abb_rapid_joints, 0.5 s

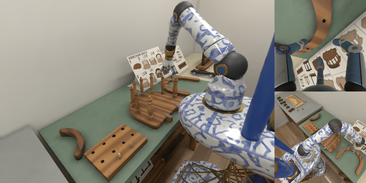R joints 19 48 -22 91 32 31 -65, 542 -332 89, 23 -16 -96, 97 13 21, 77, tips 0 -47 146, 40 24 146, -40 23 146. Torso joints 569. Base. Camera -28 627 537, 61 -64 -47, -75 -65 -9
MoveAbsJ [19.2,47.6,-22.4,90.8,32.0,31.0,-64.6], vmax, fine, tool0;
g_MoveTo 77.4;
Set_thumb [0.0,-46.9,146.1];
Set_index [40.5,23.6,146.2];
Set_middle [-40.0,23.3,146.1];
Set_torso [568.7];
Set_base [0.0,0.0,0.0];

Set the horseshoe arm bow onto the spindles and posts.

MoveAbsJ [22.6,66.7,-24.9,60.2,27.3,57.5,-54.5], vmax, fine, tool0;
g_MoveTo 76.6;
Set_thumb [0.0,-45.5,146.1];
Set_index [39.6,22.7,146.2];
Set_middle [-39.1,22.9,146.1];
Set_base [0.2,-0.2,0.0];
